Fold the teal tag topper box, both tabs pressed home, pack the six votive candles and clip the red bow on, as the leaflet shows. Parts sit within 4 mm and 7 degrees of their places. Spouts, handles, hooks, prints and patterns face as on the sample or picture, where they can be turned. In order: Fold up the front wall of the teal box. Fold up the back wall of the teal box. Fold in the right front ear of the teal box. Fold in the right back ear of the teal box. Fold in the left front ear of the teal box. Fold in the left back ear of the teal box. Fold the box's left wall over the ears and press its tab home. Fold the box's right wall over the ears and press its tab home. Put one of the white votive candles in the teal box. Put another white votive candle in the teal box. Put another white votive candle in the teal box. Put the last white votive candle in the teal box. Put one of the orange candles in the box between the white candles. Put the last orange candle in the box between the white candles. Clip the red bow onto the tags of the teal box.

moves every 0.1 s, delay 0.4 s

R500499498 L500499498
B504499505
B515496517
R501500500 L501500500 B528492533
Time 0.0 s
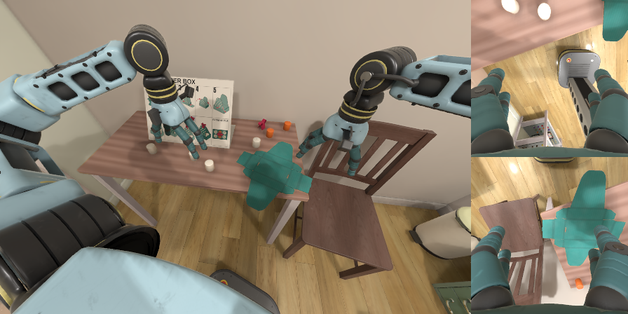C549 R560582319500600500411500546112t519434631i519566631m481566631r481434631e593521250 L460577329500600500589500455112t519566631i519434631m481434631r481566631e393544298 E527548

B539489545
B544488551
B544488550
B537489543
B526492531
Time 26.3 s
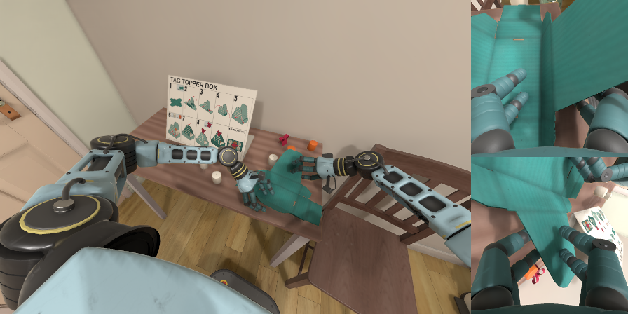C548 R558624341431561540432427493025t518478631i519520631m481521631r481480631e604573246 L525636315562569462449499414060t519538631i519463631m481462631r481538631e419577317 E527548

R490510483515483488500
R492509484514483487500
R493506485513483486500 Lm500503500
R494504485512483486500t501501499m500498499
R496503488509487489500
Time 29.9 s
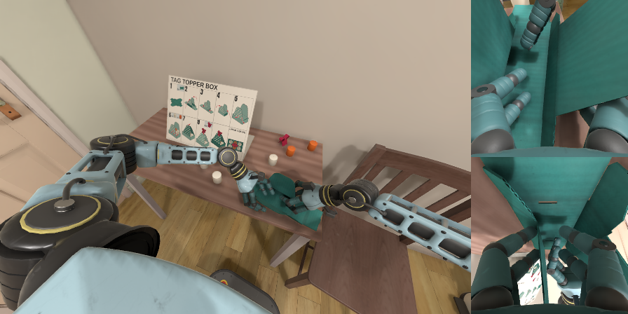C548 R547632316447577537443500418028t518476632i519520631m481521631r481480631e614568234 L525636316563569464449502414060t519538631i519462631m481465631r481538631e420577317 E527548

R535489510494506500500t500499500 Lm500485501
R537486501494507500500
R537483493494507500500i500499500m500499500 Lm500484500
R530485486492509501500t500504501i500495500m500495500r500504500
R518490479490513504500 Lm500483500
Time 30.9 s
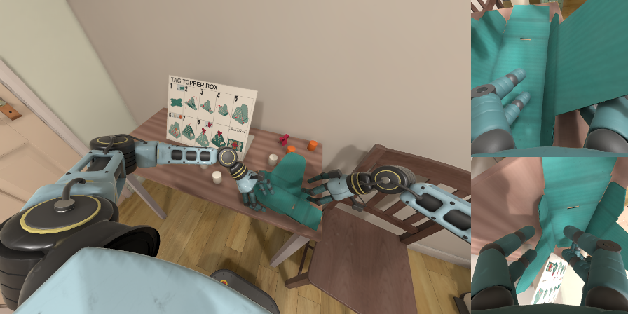C548 R566624318451580534432489428033t519475631i519525631m481525631r481474631e617563229 L525636316563569464449501414060t519538631i519462631m481464631r481538631e420577317 E527548

R487504475487521508500t500505500i500495500m500495500r500504500 Lm500481499
R486504476487521509500t500505500i500495500m500495500r500504500
R485504477487521509500t500505500i500495500m500495500r500504500
R484503478487521509500t500505500i500495500m500495500r500504501 Lm500481499
R483503479487521508500t500505500i500495500m500495500r500504501
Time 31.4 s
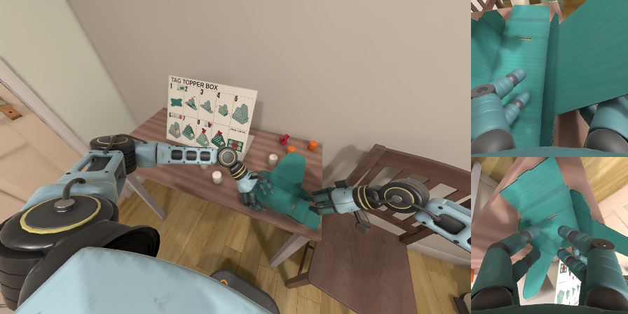C548 R564624308453581534417472453020t519482631i519518631m481518631r481480631e620560222 L525636316563569464449501414060t519538631i519462631m481464631r481538631e420577317 E527548

R484504479487521508500t500505500i500495500m500495500r500504500
R485504480487521508500t500506500i500495500m500495500r500505500
R486505481487521509500i500495500m500495500r500506500 Lm500481499
R487505481487521509500i500496500m500496500r500505500
R487505481487521509500r500505500
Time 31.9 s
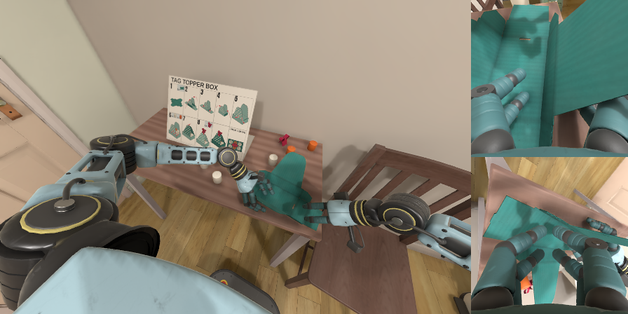C548 R558625298453582534412456484005t519490631i519511631m481511631r481485631e621560217 L525636316563569463449501414060t519538631i519462631m481463631r481538631e420577317 E527548

R487505481487521508500t500504498i500496498m500498499r500503499
R486505481487521508500t500505498i500493497m500495498r500505498
R487505481487521508500
R489504485490517507500m500495498r500505498
Rm500495498
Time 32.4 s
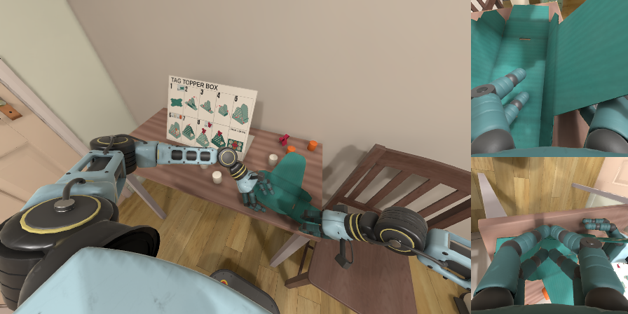C548 R552627290454582533417447518000t519494632i519507632m481506631r481491632e622560213 L525636316563569463448501414060t519538631i519462631m481462631r481538631e420577317 E527548

R497501496497505502500
Ri500494497
Rt500504498
Rr500504498
Rt500503498 Lm500483499
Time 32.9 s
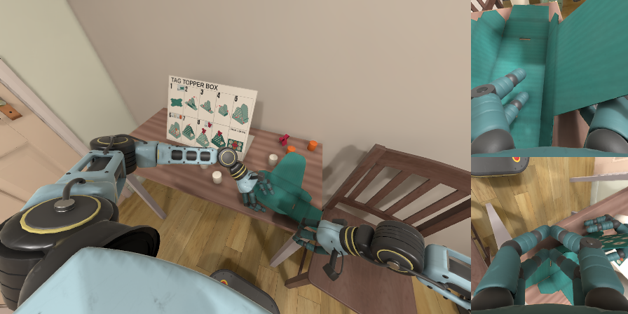C548 R548628283454583532431444546000t519495632i519507632m481505631r481492631e622562211 L525637316563569463448501414060t519538631i519462631m481461631r481538631e420577317 E527548

R500511502
R499527503i500495498e498508510
R503531509m500496498 Lm500483500
R509524516 Lm500484500
R514512521503501499500
R515504522508500496500
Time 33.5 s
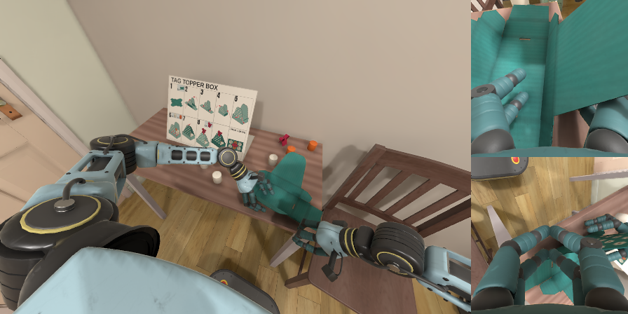C548 R548630283454583532432444547000t519494631i519507631m481505631r481492631e622563212 L525637316563569463448501414060t519538631i519462631m481461631r481538631e420577317 E527548

R513500522514498495500t500503499r500504498
R509500522518494496500i500496498
R502500523519490498500 Lm500484500
R494500525518485500500t500502498e498502511
R488499526516483501500e496501520
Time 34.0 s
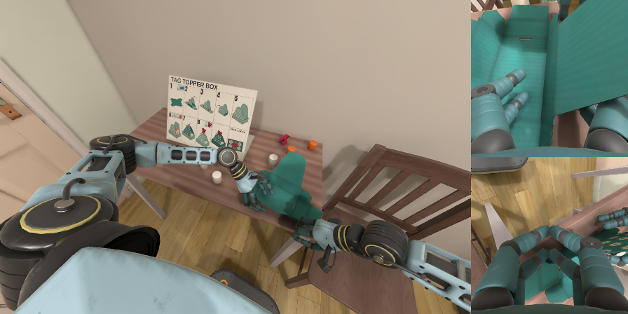C548 R551637288455582534431443546000t519494631i519507631m481505631r481492631e621564215 L525636316563569464449501414060t519538631i519462631m481461631r481538631e420577317 E527548

R483499526514482500500m500497498e495499526 Lm500485499
R481499523511484499500i500496498r500504498
R481500520506486499500
R485500514503489499500
Lm500485500
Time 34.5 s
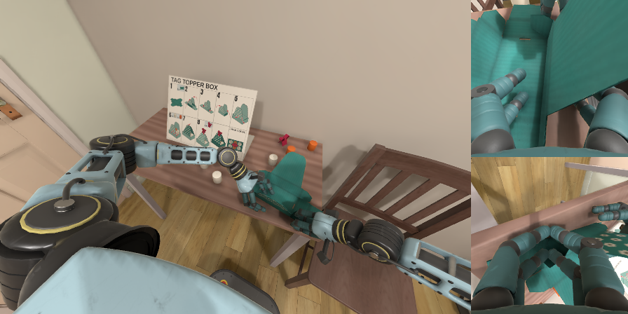C548 R551636298451574546425437521000t519494631i519507631m481504631r481492631e620565217 L525636316563569464449501414060t519538631i519462631m481461631r481538631e420577317 E527548

R506498497499501500500
R524496483497511501500t500509496i500487494m500488494r500513494
R536491482494517501500t500510496i500486493m500487493r500514493
R538485492490519502500i500486493 Lm500485500
R535482506486519502500t500512495i500483491m500484492r500516492
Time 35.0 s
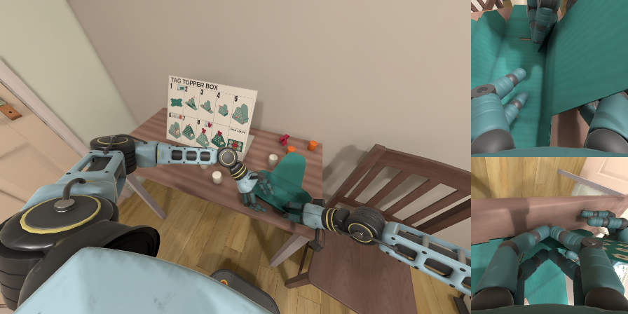C548 R544636304443570543423437501000t519494630i519506631m481505630r481492631e618566226 L525637316563569464448501414060t519538631i519462631m481462631r481538631e420577317 E527548

R532482517484519503500t500514494i500480489m500481490r500519490
R530485523483520503500t500516492i500477486m500478487r500522487e499485513 Lm500486500
R529488528483520504500t500517490i500474484m500476485r500525485e497488520
R527493531485518503500t499519489i500471482m500474483r500527483
R526496533487515503500t499519488i500471480m500473481r500528481
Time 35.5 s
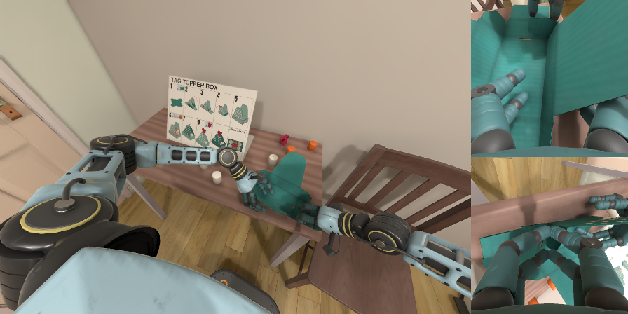C548 R557632302452574546427437525000t519495630i519506630m481504630r481493630e621562217 L525637316563569464449502414060t519538631i519462631m481461631r481538631e420577317 E527548

R525499535490511502500t500513493i500479488m500482489r500519489 Lm500486500
R525500536t500506497i500489494m500491495r500510495
R525501536t500500499i500497498m500500499r500501499
R524502536t500500499i500498498r500501499 Lm500486500
R520512530
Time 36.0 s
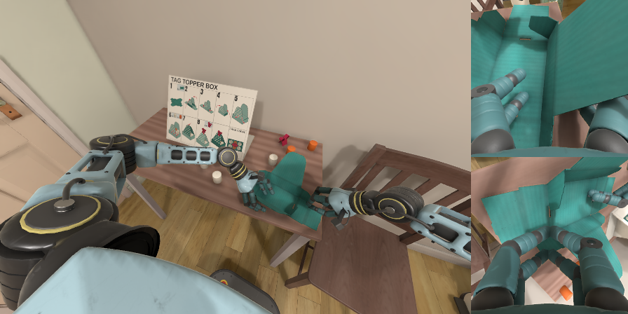C548 R567628311459581541438442552000t519496630i519506631m481503630r481493630e620558223 L525636316563569464449502414060t519538631i519462631m481461631r481538631e420577317 E527548

R512527520
R502532505501499499500i500497499
R492524491501498499500 Lm500486500
R487512482498497502500
R486504479494498506500
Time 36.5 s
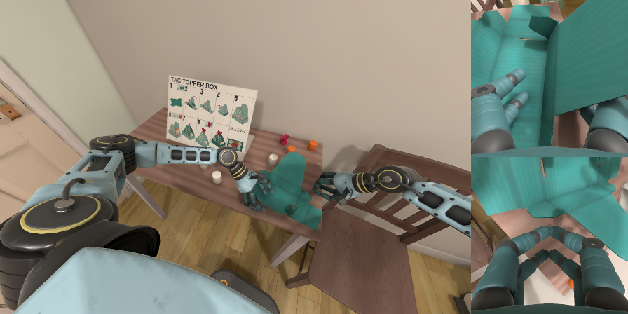C548 R577629325460583539442444559000t519494630i519507630m481505630r481492630e616561233 L525636316563569464449502414060t519538631i519462631m481462631r481538631e420577317 E527548

R485501482491499511500
R483499486491500515500
R479499492493501518500
R476499498496503519500m500497499
R473500504497507517500r500503499
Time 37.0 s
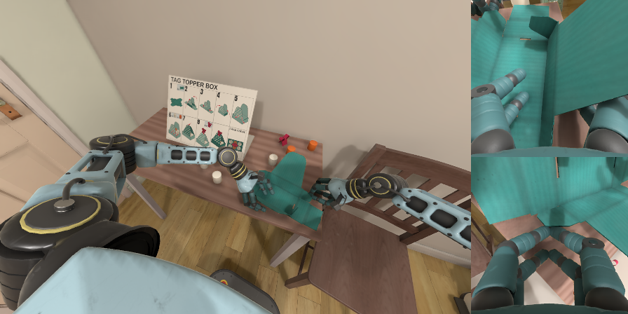C548 R575636323457583537441444558000t519494630i519507630m481505630r481492630e616565233 L525636316563569464449502414060t519538631i519462631m481462631r481538631e420577317 E527548

R472500509496511514500 Lm500486499
R472500512496514510500
R475500512498514506500
R482500510499511503500
R489500506500506501500
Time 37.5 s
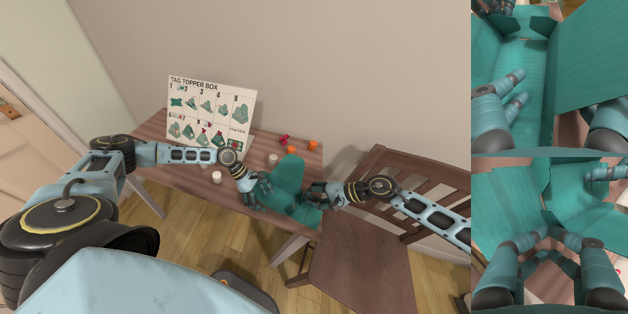C548 R566636319441574531456438565000t519494630i519507630m481505630r481492630e615569233 L525636316563569464449502414060t519538631i519462631m481462631r481538631e419577317 E527548

R504498496500498499500
R524495484501490498500 Lm500487500
R531492477503485494500
R525491476506485490500 Lm500487501
R513490479509486486500
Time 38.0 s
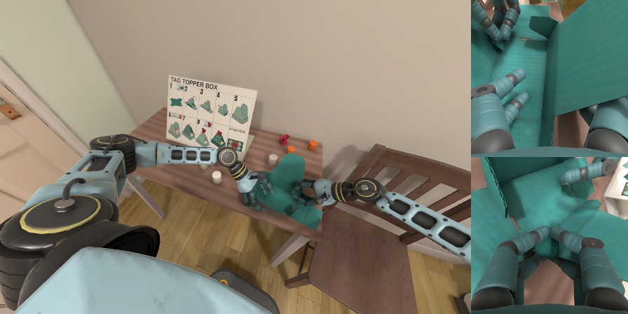C548 R557636323440570538472437573000t519494630i519507630m481505630r481492630e613570235 L525636316563569463448501414060t519538631i519462631m481462630r481538631e420577317 E527548

R505489482510488484500m500497499
R502489483510489483500
R502489483510489483500
R502489484510489483500
R501489484510489483500
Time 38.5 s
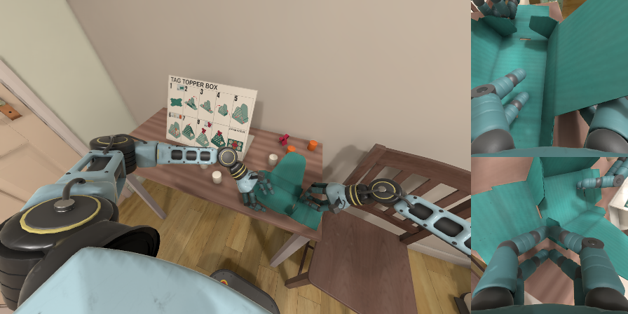C548 R565633315442575533453437562000t519494630i519507630m481505630r481492630e617566228 L525636316563569464448501414060t519538631i519462631m481462631r481538631e419577317 E527548

R501491487508491486500e504484490
R501494492505495491500e503490492
Re501495497
R500499499r500504499
hold
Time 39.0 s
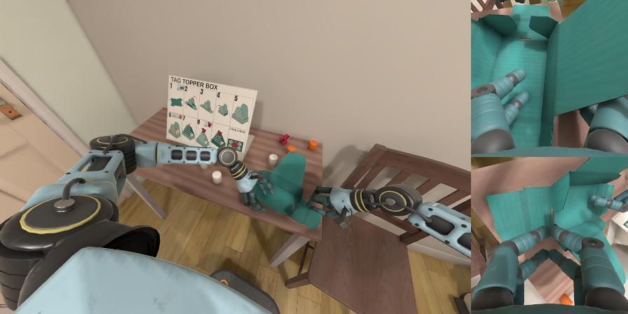C548 R567629310454581536433442546000t519494630i519507630m481505630r481492630e620561223 L525636316563569464448502414060t519538631i519462631m481462631r481538631e420577317 E527548

hold
R500501500501499500500 L499504501
R501501500504494498500t500498500i500501499m500500499r500500499 L494493502501503503500
R501500500507488495500t500487501i500512501m500511501r500490500 L486481505504506504500
R501499500510483494500t500480501i500523501m500522501r500480501 L477472509507509504500
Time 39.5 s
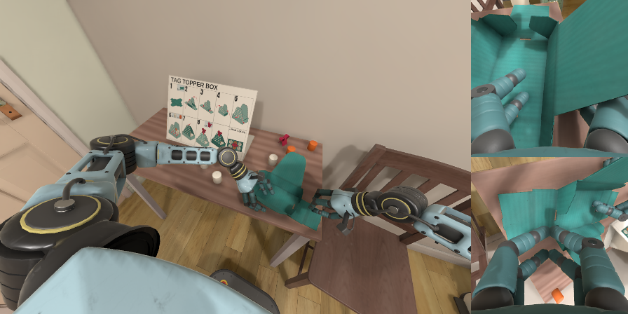C548 R567628307459583538427445541000t519494630i519507630m481505630r481492630e620559221 L525636316563569464449502414060t519538631i519462631m481462631r481538631e420577317 E527548

R501498498512481493500t500477501i500524501m500524501r500478501 L468469513508510504500m500506500
R501498496513480493500i500516500m500517500 L463470516509510505500m500511499
R501500497512480493500t500493500r500492500 L463474518510511504500t500495500i500505500m500503499r500495500
R500501498512480492500i500502500 L470483514511513501500m500503499
R500502499512480492500m500501500 L478492508512517497500t500495500i500505500m500505500r500495500
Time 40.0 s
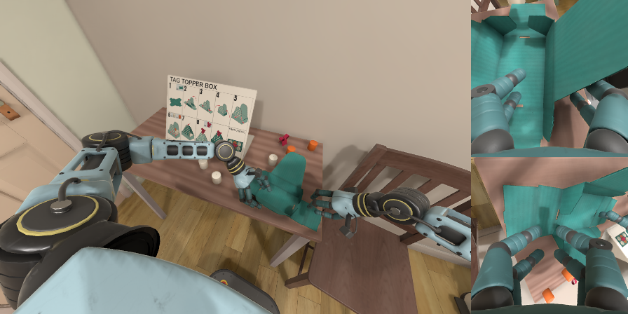C549 R567628307458582539420446527026t519479631i519521631m481518631r481480631e620559219 L520631317558573463443504418060t519538631i519462631m481450632r481538631e417574316 E527548

R498503499512480492500t500501500i500499500 L484498502512519495500t500495500i500505500m500505500r500495500
R497503498512480493500 L487501499513521493500t500495500i500505500m500505500r500495500
R497504498512480493500r500501500 L489501498513521493500t500495500i500505500m500505500r500495500
R496504499513481493500 L490502498513521492500t500495500i500505500m500505500r500495500
R496504499513481493500t500501500i500499500 L491502497513521492500t500495500i500505500m500505500r500495500
